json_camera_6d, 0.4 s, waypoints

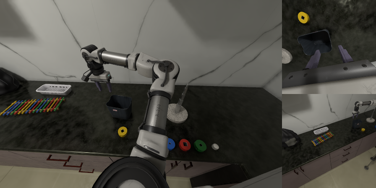R -227 -29 599, 5 73 68, -97 -11 20, 60. Base. Head -14 43. Camera 1479, 0 -73 -68
{"arm": {"position": [-0.227, -0.029, 0.599], "rotation": [-0.221, 0.669, -0.710, -0.974, -0.111, 0.198], "gripper": 0.060}, "base": [0.000, 0.000, 0.000], "head": [-0.239, 0.749]}

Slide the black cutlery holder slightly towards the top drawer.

{"done": true}
